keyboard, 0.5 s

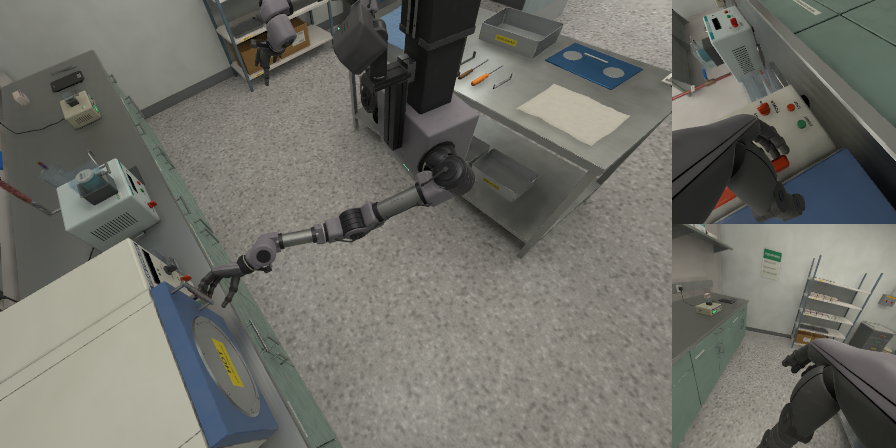R -344 591 1068, -40 92 -4, -33 -11 94, 96, tips 15 -12 123, 26 105 124, 5 106 125, -16 106 122, -40 102 103. L -500 895 319, -39 27 -88, 90 -7 -42, 56, tips 15 -12 124, 24 -82 126, 5 -85 126, -14 -85 122, -36 -83 109. Base. Camera 1925, -10 84 54, 99 12 0

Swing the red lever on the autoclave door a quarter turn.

L> a6 r4 w23 i3 e6 l2 x11 thumb 0 -8 0 index 1 -7 1 middle 0 -15 3 ring 0 -3 0 little 1 5 0 B 0 0 0.1
